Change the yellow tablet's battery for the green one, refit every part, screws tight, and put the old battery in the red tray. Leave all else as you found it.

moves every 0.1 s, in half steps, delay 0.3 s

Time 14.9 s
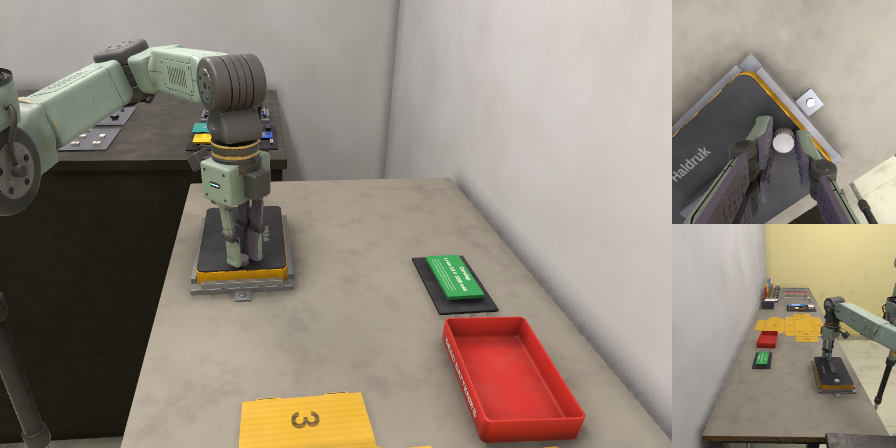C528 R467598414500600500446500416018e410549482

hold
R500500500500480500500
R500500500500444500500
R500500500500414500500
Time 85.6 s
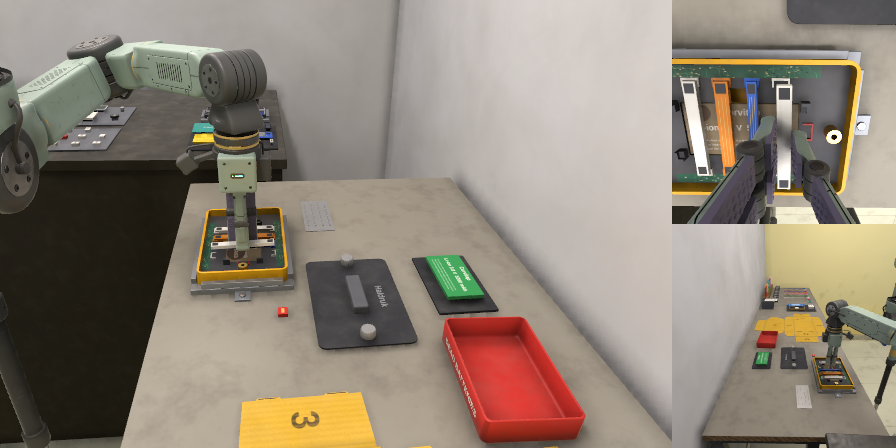C528 R466598424500600500514500401011e399547484

R516524386
R515530392
R513532407
R509534434
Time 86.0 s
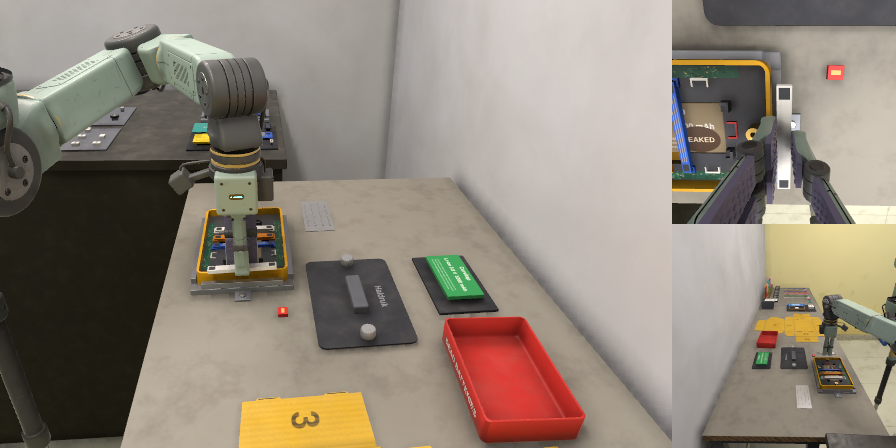C528 R469598404500600501514501401011e420542479

R506530465
R502522488
R502514498
R500506500
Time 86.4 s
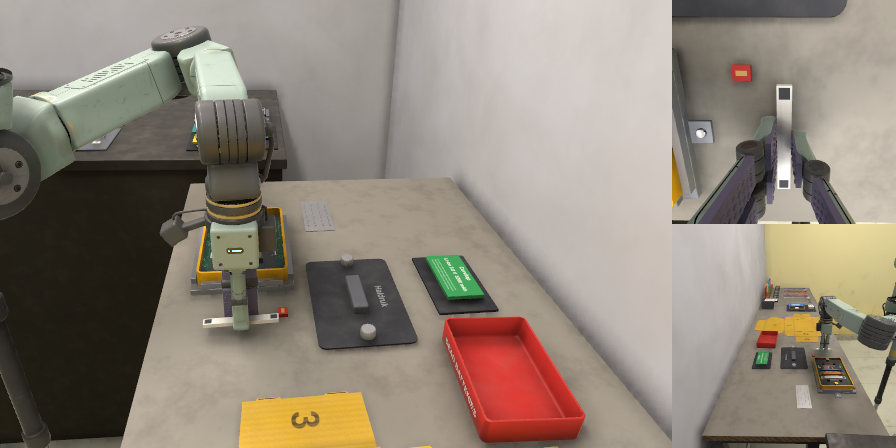C528 R472605384499600501514501401011e440541468

R500502500500500500510
hold
hold
hold
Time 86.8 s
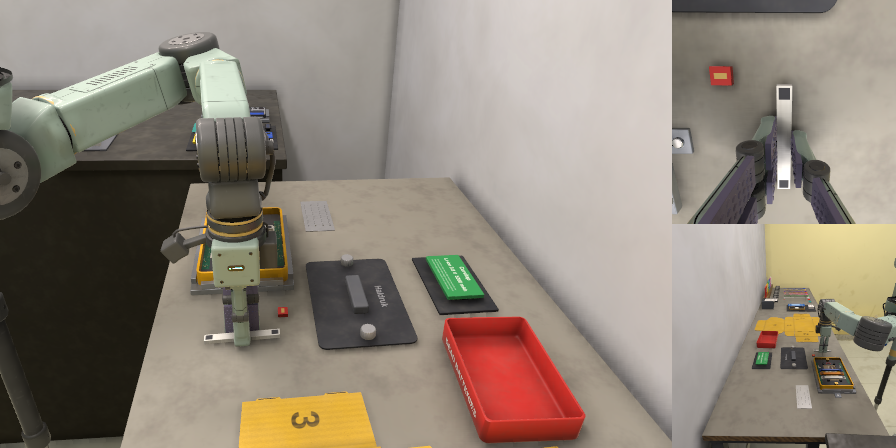C528 R472608382500600500514500401011e442543468

hold
hold
R500486500500500500491
R501472504500494500500
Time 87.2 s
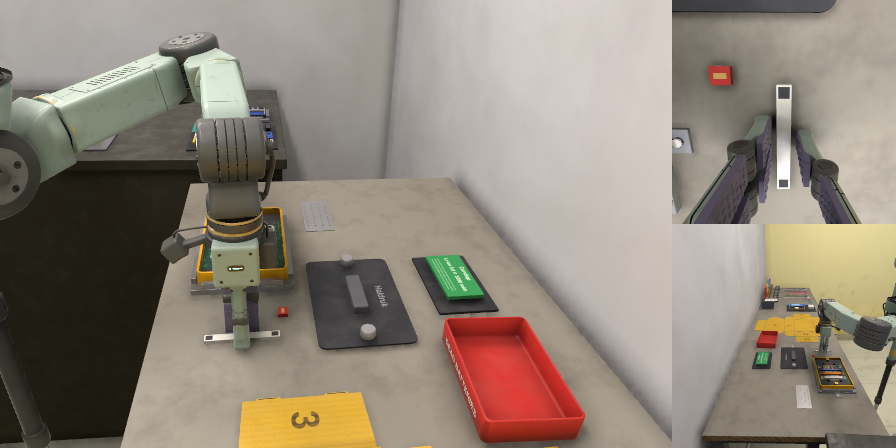C528 R472608382500600500514500401021e442543468

R499466516500472500500
R495468531500444500500
R493474544500422500500
R492480550500410500500
R493484554500406500500
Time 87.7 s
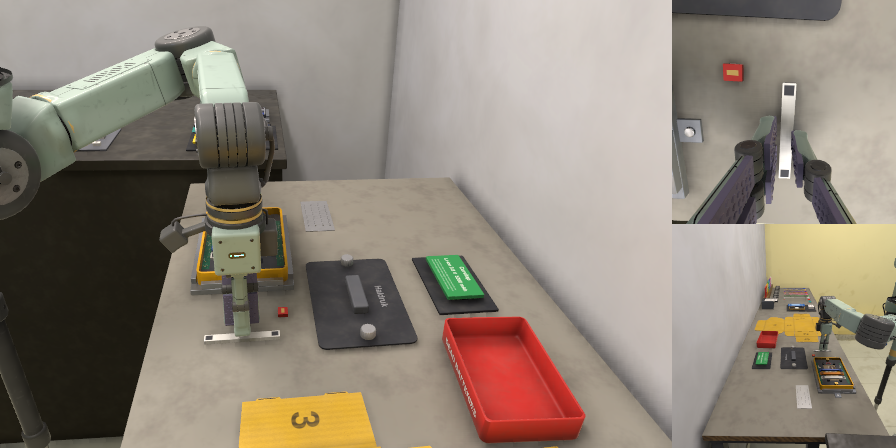C528 R472603384500600500523500403012e440540468

R493486554500404500500
R493488554500402500500e431460511
R492490552500406500500e439484514
R493492554500404502500e446506517
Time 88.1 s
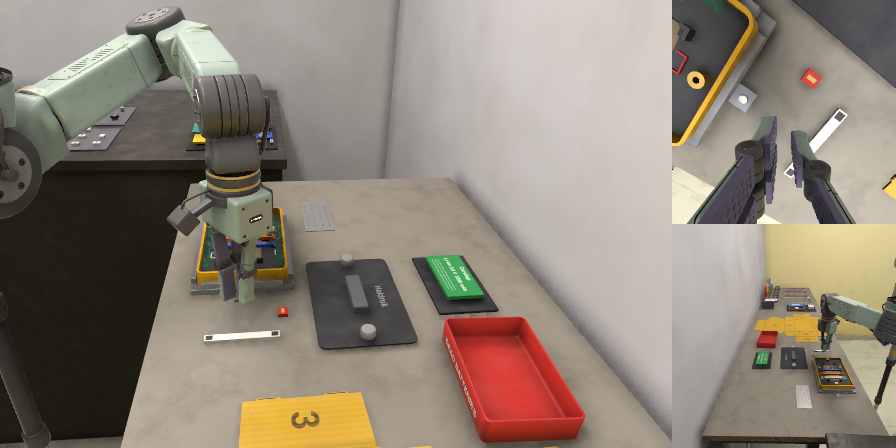C528 R470599394500600500575500434012e427534474

R492494552500404502500e447498513
R492494552500404500500e442488507
R492494552502404500500e447506513
R492496552500406500500e451506508
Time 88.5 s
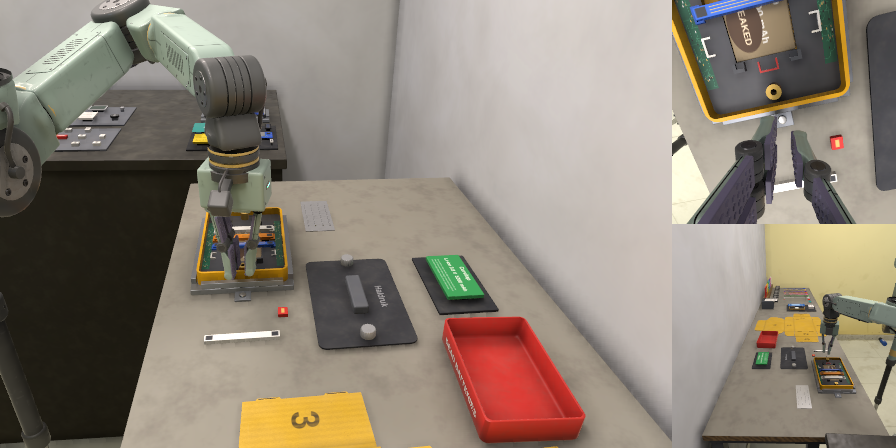C528 R469596405500600500600500501012e413531477

R495498554500406500500e445486501
R493500554502404500500e450502506
R492502552500406500500e456510505
R494506550500410500500e457496499
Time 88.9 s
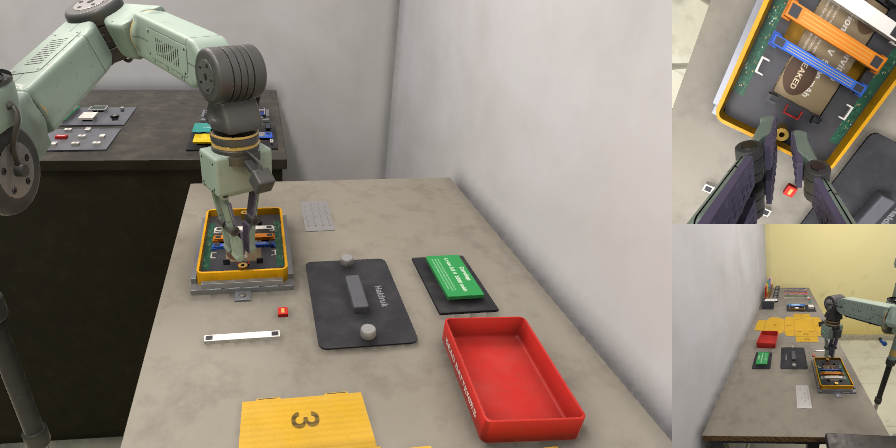C528 R467595417500600499575500566012e401531479

R493510544500422502500
R495516529500442500500
R497520517502468500500
R499518506502488500500
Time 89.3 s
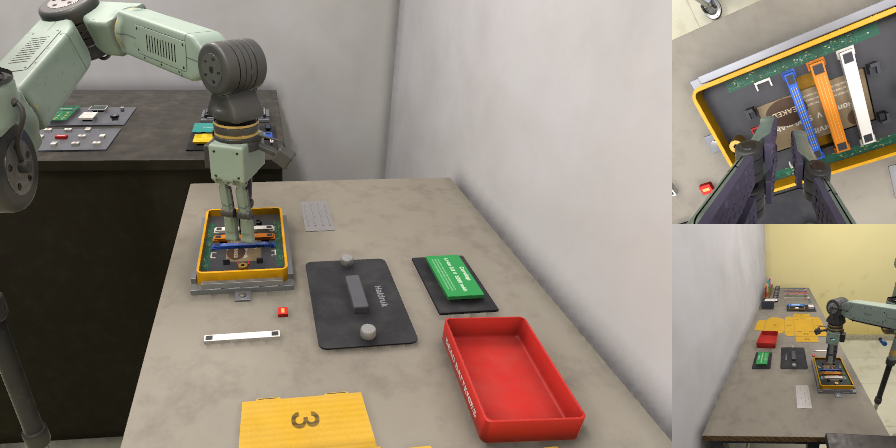C528 R465596428500600500515500599012e391530480

R500512502
R500506500500500500500
hold
hold
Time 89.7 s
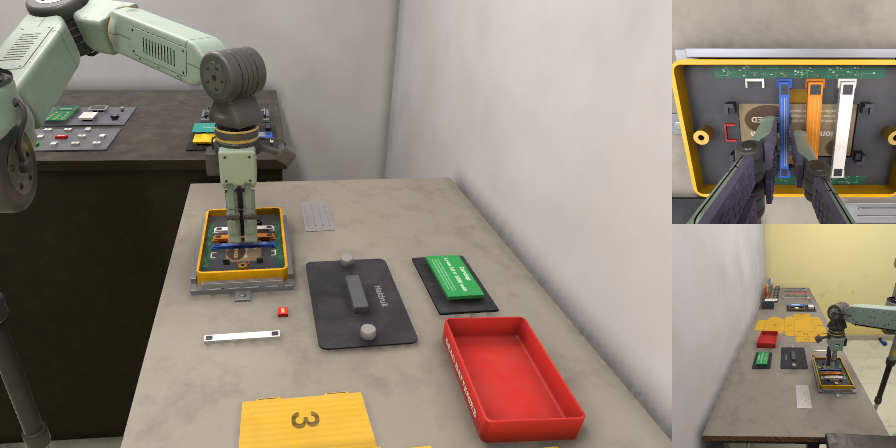C528 R465599433500600500486500599012e388529479

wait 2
R500506500
R500512500
R500514500
R500512500
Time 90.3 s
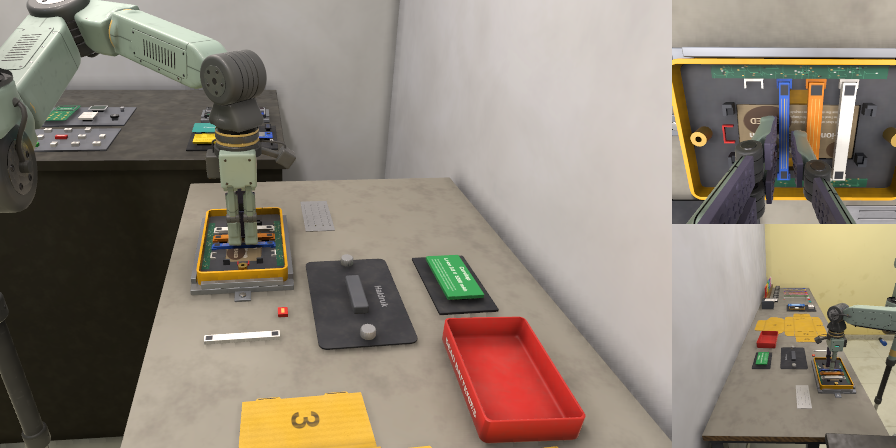C528 R465600433500600500486500599012e388529479

R500514500
R500512500
R500508500
R500508500500500500494
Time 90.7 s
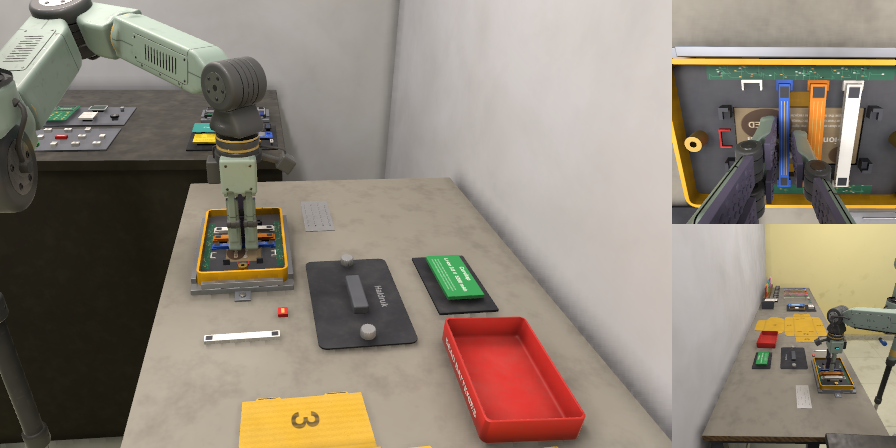C528 R465603433500600500486500599012e388530480

R500508500500500500494
R500508500500500500494
R500508500500500500491
hold
